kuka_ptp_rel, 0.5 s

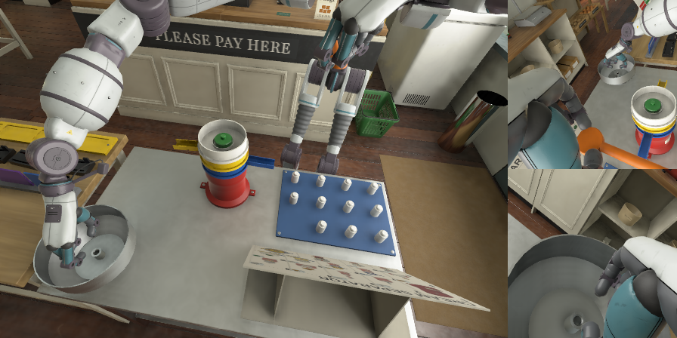R joints 106 41 -121 47 -42 29 141, 931 -462 68, 0 1 -100, 93 37 1, 23, tips 24 28 133, 25 89 135, 8 54 93. L joints 122 49 -78 130 86 -72 58, 535 12 483, -14 -15 -98, -86 51 5, 16, tips 25 -32 133, 26 -82 136, 9 -55 79. Torso joints 485. Camera 1017 26 712, -60 -22 -77, -37 93 3

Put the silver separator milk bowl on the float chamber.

R: PTP_REL {A1 -6.43, A2 -3.18, A3 4.08, A4 -7.22, A5 2.44, A6 0.53, A7 -5.30}
L: PTP_REL {A1 -0.03, A2 0.04, A3 -0.01, A4 -0.03, A5 0.01, A6 0.03, A7 -0.06}
L: GRIP(0.3)
